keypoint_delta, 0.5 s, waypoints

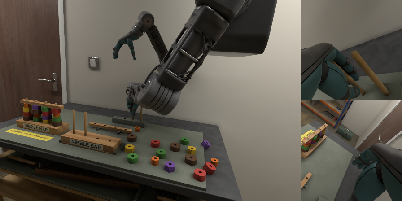R -143 -3 954, 0 100 0, -96 0 26, 96, tips 15 -12 123, 21 106 124, 4 106 125, -13 107 122. L -81 314 964, -5 98 21, 24 22 -95, 11, tips 15 -33 124, 24 -58 126, 6 -60 125, -10 -40 66. Base. Camera 400, 2 23 97, 100 -7 0

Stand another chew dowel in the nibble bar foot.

R500500500 L500505499498497513503502492t500496500i500507499m500508500r500500500 B500500500
